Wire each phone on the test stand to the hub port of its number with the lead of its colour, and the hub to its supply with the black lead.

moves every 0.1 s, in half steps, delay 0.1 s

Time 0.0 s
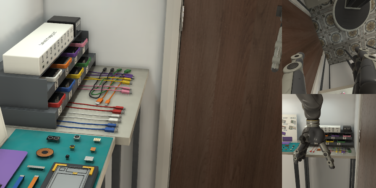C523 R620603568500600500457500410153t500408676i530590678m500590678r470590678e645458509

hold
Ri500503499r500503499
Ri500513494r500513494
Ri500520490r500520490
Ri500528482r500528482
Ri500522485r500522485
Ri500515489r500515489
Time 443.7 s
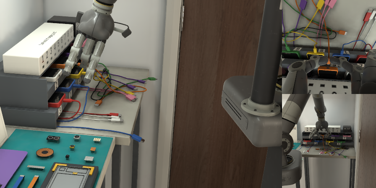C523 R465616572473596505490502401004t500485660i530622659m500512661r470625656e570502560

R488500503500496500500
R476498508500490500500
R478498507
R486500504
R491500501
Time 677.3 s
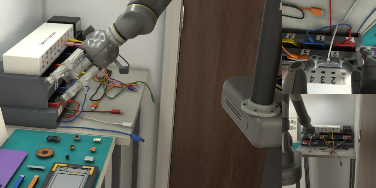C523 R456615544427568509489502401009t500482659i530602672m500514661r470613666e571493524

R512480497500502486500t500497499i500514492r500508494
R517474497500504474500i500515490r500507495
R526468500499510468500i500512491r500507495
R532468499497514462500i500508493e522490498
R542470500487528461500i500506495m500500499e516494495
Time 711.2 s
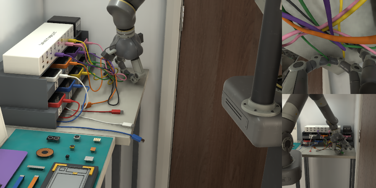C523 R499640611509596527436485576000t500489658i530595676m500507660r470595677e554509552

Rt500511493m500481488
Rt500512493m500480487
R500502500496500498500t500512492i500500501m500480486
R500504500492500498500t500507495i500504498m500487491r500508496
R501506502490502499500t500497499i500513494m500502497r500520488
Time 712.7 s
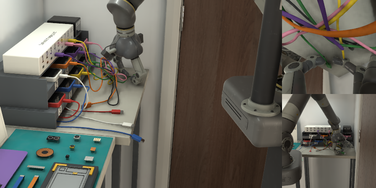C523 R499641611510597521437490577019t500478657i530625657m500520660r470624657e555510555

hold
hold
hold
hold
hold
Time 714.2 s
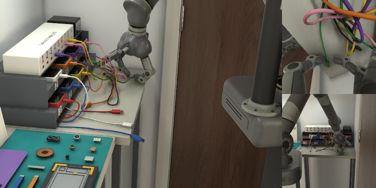C523 R501640613490597520415481549022t500476658i530625657m500522660r470624657e567503559

R503498501499496506500
hold
hold
hold
hold
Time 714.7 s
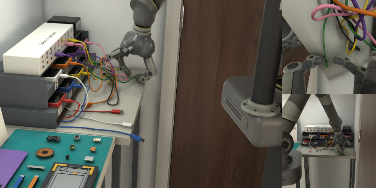C523 R501640613487597520415479548022t500476658i530625657m500522660r470624657e569503560

hold
hold
hold
hold
hold
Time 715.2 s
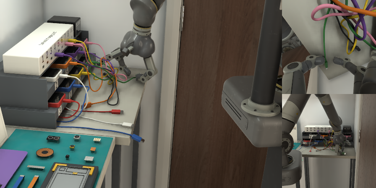C523 R501640613487597520415479548022t500476658i530625657m500522660r470624657e569503560

hold
hold
hold
hold
hold
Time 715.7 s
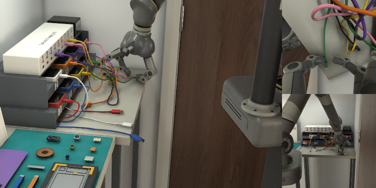C523 R501640613487597520415479548022t500476658i530625657m500522660r470624657e569503560

hold
hold
hold
R507496507498504497500t500501500m500499500
R514492515496508493500t500503499i500498502m500496498r500498502
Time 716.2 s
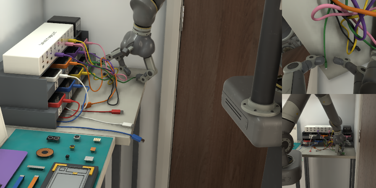C523 R502639613489597519415480549022t500476658i530625657m500522660r470624657e569503560

R513492518497510495500t500502500i500499500m500498500r500501500
R508492516499510498500t500502500i500499501m500498499r500499501
R502496511t500503499i500496503m500496498r500495504
R495500508t500499500i500503498m500499500r500499500
R490502506t500500501i500504496m500501501r500505496
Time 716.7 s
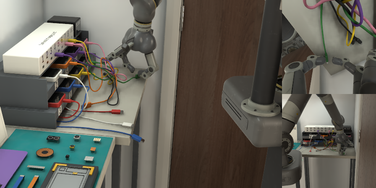C523 R503638617492598518418483555015t500479657i530619662m500517658r470617663e568504561

R489502505t500499501i500505496r500507494
R489504505i500505496
R492506505r500504496
R492504505i500501498
R493502504i500501499r500503497
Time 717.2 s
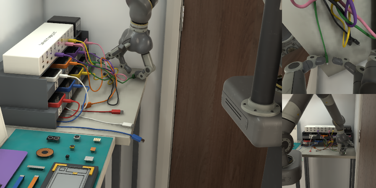C523 R500639618492598518418483555018t500478658i530623658m500519660r470622660e566506563

Ri500502498r500504496
Ri500505496
Ri500504496
Ri500502498
hold
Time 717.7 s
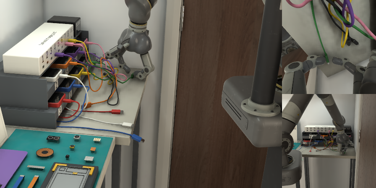C523 R500639618492598519418483555018t500478658i530625657m500519660r470621660e566506563

hold
R506502491500494496500t500493500m500507500
R512504485499486491500
R515504483500484488500
R517504482501484487500
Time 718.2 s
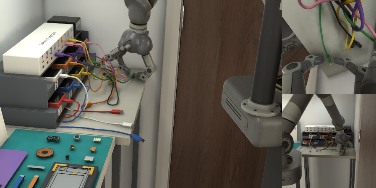C523 R502640616496598518413488548030t500472658i530625657m500525660r470621660e566506562

R514502484503486489500
R511502488502490492500
R507502493500494496500
hold
hold
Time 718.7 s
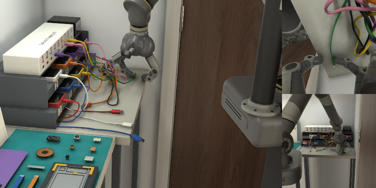C523 R505641613500598519409493540032t500471658i530625657m500526660r470621660e565505561

hold
hold
hold
hold
hold
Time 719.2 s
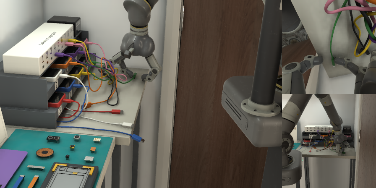C523 R505641613500598519409493540032t500471658i530625657m500526660r470621660e565505561

hold
hold
hold
hold
hold
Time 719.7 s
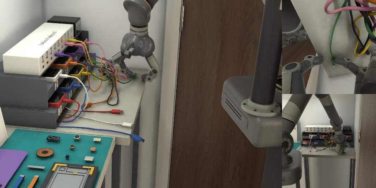C523 R505641613500598519409493540032t500471658i530625657m500526660r470621660e565505561

R497498502500498507500
R492498503500496514500
R498498504500496512500
R503498505
R507498503
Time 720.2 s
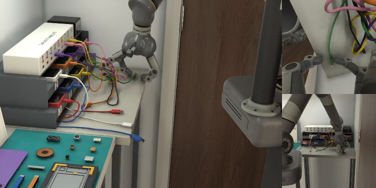C523 R504640614493598518409486538032t500471658i530625657m500526660r470621660e568504562

R507498500
R509496499
R509496499
R511496498
R509498499
